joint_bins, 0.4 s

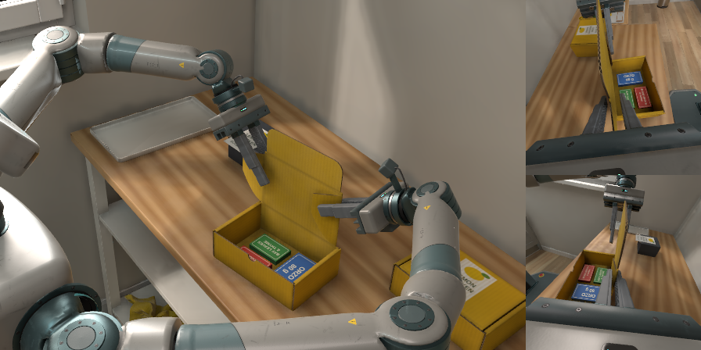R joints 98 45 -101 81 -26 63 -77, 671 -135 162, -8 86 -50, 100 9 -1, 8. L joints 103 35 -97 93 -58 56 -34, 660 24 161, 6 -64 -77, -100 -9 0, 30. Torso joints 538. Base. Camera -185 -825 1034, 56 58 -59, 73 -68 3

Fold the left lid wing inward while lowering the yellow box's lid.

128 128 128 128 128 128 128 1 126 149 132 134 131 138 114 59 128 128 128 128
